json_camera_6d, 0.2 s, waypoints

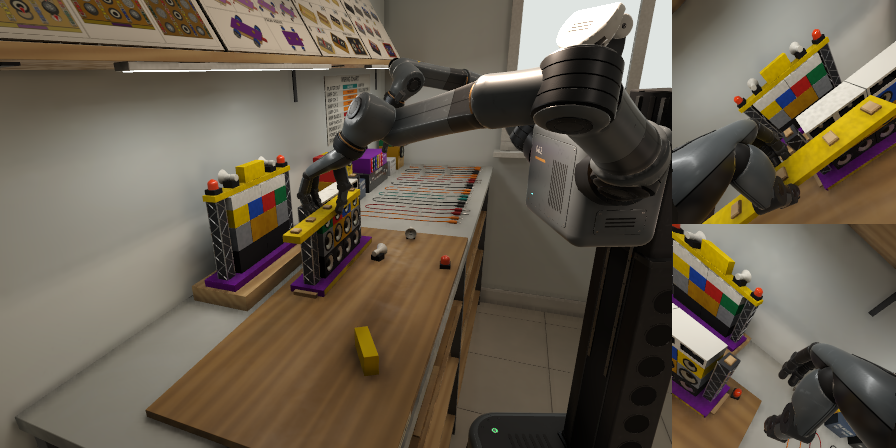R 114 -233 1255, 5 94 33, -93 -8 37, 54, tips 17 12 124, 27 82 125, 6 82 125, -16 82 121. L -18 -38 893, 5 94 34, 92 9 -37, 31, tips 17 -22 123, 26 -69 124, 6 -69 124, -15 -69 121. Base. Camera 508, -5 -94 -34
{"right": {"position": [0.114, -0.233, 1.255], "rotation": [-0.372, 0.323, -0.870, -0.927, -0.079, 0.367], "gripper": 0.054, "thumb": [0.017, 0.012, 0.124], "index": [0.027, 0.082, 0.125], "middle": [0.006, 0.082, 0.125], "ring": [-0.016, 0.082, 0.121]}, "left": {"position": [-0.018, -0.038, 0.893], "rotation": [0.380, -0.335, 0.862, 0.924, 0.089, -0.373], "gripper": 0.031, "thumb": [0.017, -0.022, 0.123], "index": [0.026, -0.069, 0.124], "middle": [0.006, -0.069, 0.124], "ring": [-0.015, -0.069, 0.121]}, "base": [0.000, 0.000, 0.000]}

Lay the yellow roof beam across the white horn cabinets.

{"right": {"position": [0.113, -0.232, 1.255], "rotation": [-0.372, 0.323, -0.870, -0.927, -0.079, 0.367], "gripper": 0.054, "thumb": [0.017, 0.012, 0.124], "index": [0.027, 0.081, 0.124], "middle": [0.006, 0.081, 0.125], "ring": [-0.016, 0.082, 0.121]}, "left": {"position": [-0.018, -0.078, 0.938], "rotation": [0.384, -0.330, 0.862, 0.922, 0.091, -0.376], "gripper": 0.016, "thumb": [0.019, -0.039, 0.120], "index": [0.025, -0.060, 0.122], "middle": [0.006, -0.063, 0.122], "ring": [-0.015, -0.068, 0.120]}, "base": [0.000, 0.000, 0.000]}
